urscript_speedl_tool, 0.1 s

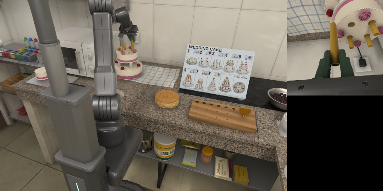R -77 444 1388, 20 82 54, -94 0 35, 15. Base. Camera 743, 0 54 84, 100 1 0

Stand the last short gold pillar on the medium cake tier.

speedl(in_tool([0.003, 0.096, 0.050, 0.00, 0.00, 0.00]), a=5)
rq_move(227)
set_base([0.000, 0.000, 0.00])
